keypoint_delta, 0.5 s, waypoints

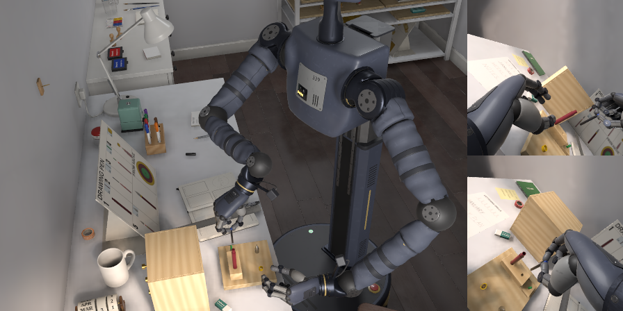R -82 1108 1041, -6 100 -4, -87 -7 -49, 0, tips 17 36 106, 19 53 108, 6 44 69, -10 41 61, -21 40 55. L 28 1169 926, -81 0 59, 59 0 81, 30, tips 15 -24 124, 24 -69 125, 6 -69 125, -10 -40 66, -22 -39 60. Base. Camera 1268, -4 62 78, 100 6 0

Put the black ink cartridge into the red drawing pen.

R506477462500500501500500501t500502499i500498499m500500500r500499501l500500500 L500500500503500503498500496t500500500i500500500m501500501r500500500l500500500 B500500500
